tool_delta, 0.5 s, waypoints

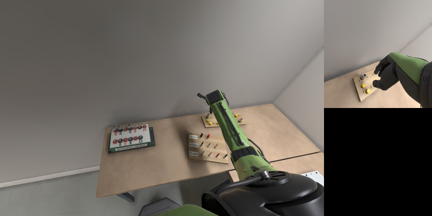R 323 614 517, 2 100 2, 74 -3 67, 18, tips 15 31 124, 24 63 125, 6 63 125, -10 40 66. Base. Head -17 49. Camera 755, 0 75 66, 100 0 0

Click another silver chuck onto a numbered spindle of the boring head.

R519522537500500488501t500500500i500500500m500500500r500500500 B500500499 E501500
